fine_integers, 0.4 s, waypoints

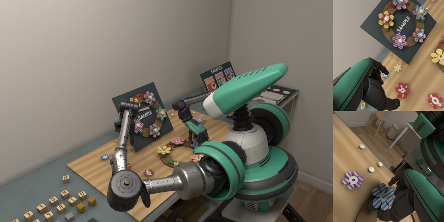R 385 -135 50, 0 0 -100, -97 -23 0, 44, tips 15 6 125, 15 87 126, 7 44 74, -9 40 66, -21 39 59. L 513 206 192, 0 0 -100, -91 42 0, 43, tips 15 -7 125, 15 -87 126, 6 -43 74, -10 -40 66, -22 -40 59. Base. Camera -290 842 829, 60 -66 -45, -75 -67 -2
38471,-13477,4980,24620,-19513,39,4402,1515,637,12461,1467,8688,12562,653,4389,7370,-941,4011,6579,-2123,3904,5941,51294,20574,19181,-16868,26486,-8,4350,1478,-661,12468,1470,-8708,12577,628,-4314,7449,-962,-3996,6561,-2155,-3959,5908,0,0,0

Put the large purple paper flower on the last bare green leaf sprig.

40148,-15878,8258,22024,-22413,36,4478,1514,624,12461,1550,8855,12562,655,4391,7327,-945,4018,6497,-2090,3912,5905,51273,20575,19213,-16852,26483,22,4329,1477,-700,12469,1473,-8727,12577,630,-4317,7373,-965,-3988,6559,-2140,-3961,5916,35,3,4
